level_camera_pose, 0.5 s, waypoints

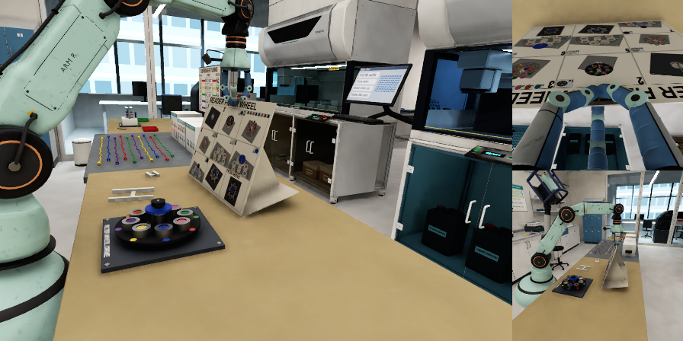R -63 46 929, 0 100 1, 3 -1 100, 0, tips 0 -5 146, 7 3 146, -10 6 146. Base. Camera 328, 1 27 96, 100 -4 0
R484511482500600501503499600000t500500500i500500500m500500500 B500500500

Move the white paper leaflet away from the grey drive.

R494517488500600501503499600000t500512493i485492490m515491491
